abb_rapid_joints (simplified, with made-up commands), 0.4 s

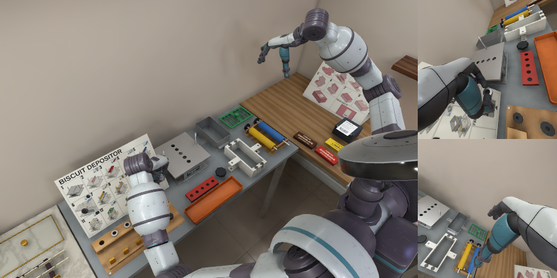R joints 92 64 -46 112 -107 99 -140, 622 -356 1397, 0 0 -100, 100 0 0, 119, tips 21 -14 152, 30 130 154, 6 130 155. L joints 45 29 -20 92 61 -85 -35, 718 198 974, 0 0 -100, -50 86 0, 10, tips 24 -36 134, 26 -77 136, 8 -56 79. Torso joints 554. Base. Camera 27 564 2052, 50 -47 -73, -66 -75 4
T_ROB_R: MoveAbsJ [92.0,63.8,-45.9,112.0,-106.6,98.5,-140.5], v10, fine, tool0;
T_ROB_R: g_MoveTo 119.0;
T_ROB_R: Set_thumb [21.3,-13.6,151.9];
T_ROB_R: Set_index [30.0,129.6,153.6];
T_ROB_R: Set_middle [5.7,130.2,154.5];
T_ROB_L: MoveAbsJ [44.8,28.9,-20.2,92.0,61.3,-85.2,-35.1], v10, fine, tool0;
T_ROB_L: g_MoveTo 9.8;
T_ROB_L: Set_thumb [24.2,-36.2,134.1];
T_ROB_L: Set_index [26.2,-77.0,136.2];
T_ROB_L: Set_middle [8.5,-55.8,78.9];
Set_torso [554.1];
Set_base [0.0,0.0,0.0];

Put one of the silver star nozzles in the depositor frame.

T_ROB_R: MoveAbsJ [91.9,63.8,-46.0,112.0,-106.6,98.4,-140.5], v10, fine, tool0;
T_ROB_L: MoveAbsJ [48.2,21.6,-24.9,90.8,55.3,-84.7,-29.7], v300, fine, tool0;
T_ROB_L: g_MoveTo 0.0;
T_ROB_L: Set_thumb [26.2,-51.3,127.1];
T_ROB_L: Set_index [29.2,-62.0,129.2];
T_ROB_L: Set_middle [8.5,-55.7,78.4];
Set_base [0.1,0.0,0.0];
